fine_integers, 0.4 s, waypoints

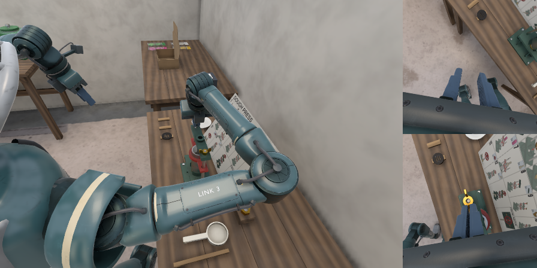R 474 -300 295, 36 9 -93, 35 -93 5, 3. L 404 63 377, 31 -15 -94, -44 -90 0, 30. Base. Camera -79 -402 749, 74 11 -67, 19 -98 5
47398,-30030,29544,-30144,-5621,-5820,260,40396,6275,37705,29433,-6883,5166,2956,0,0,0

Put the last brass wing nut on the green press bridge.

47372,-30022,28617,-30096,-5636,-5752,0,40407,6232,37684,29449,-6890,5137,2956,17,8,-3
